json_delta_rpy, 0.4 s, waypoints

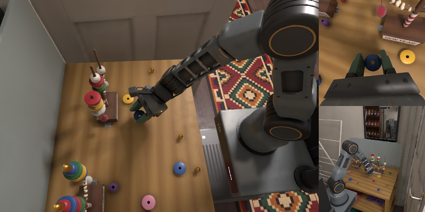R 488 -100 62, 65 28 -71, 40 -92 0, 42. Base. Camera 478 187 716, -9 -43 -90, -99 9 6

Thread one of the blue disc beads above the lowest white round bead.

{"arm": {"position": {"x": 27.5, "y": -50.4, "z": 83.9}, "rotation": {"roll": 0.0, "pitch": 0.0, "yaw": -6.6}, "grip": 0.34}}
